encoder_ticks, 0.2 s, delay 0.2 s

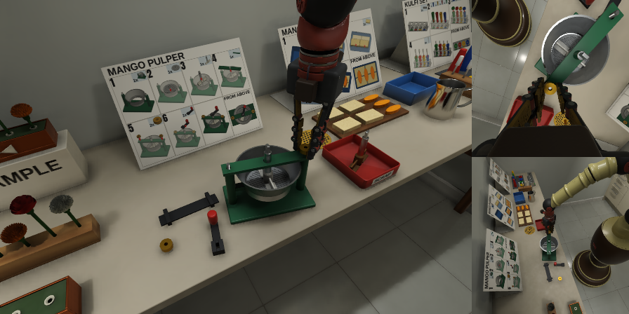R joints 11 17 29 86 0 47 -132, 614 -112 154, 1 0 -100, 85 52 0, 25. Torso joints 255. Base. Camera 256 168 506, 72 -24 -65, -37 -93 -7
2173,2242,2381,3032,2047,2578,541,25,255,0,0,2048

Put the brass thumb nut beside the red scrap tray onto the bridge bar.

2174,2240,2383,3034,2049,2576,1153,19,255,0,0,2048
